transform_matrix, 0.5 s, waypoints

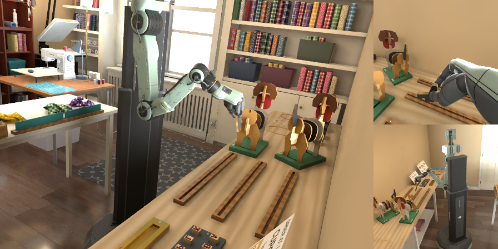R 292 429 283, -25 41 -88, 59 78 20, 0, tips 19 43 148, 22 66 150, 8 54 76, -13 51 67. Base. Camera 1537 -10 632, -94 16 -31, 13 99 11
matrix: -0.767 0.592 -0.246 0.292 0.473 0.782 0.407 0.429 0.433 0.196 -0.880 0.283; gripper: 0.000; thumb: 0.019 0.043 0.148; index: 0.022 0.066 0.150; middle: 0.008 0.054 0.076; ring: -0.013 0.051 0.067
base: 0.000 0.000 0.000

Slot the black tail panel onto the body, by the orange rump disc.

matrix: -0.662 0.644 -0.384 0.138 0.562 0.765 0.316 0.537 0.497 -0.006 -0.868 0.362; thumb: 0.021 0.058 0.143; index: 0.024 0.051 0.144; middle: 0.008 0.054 0.075
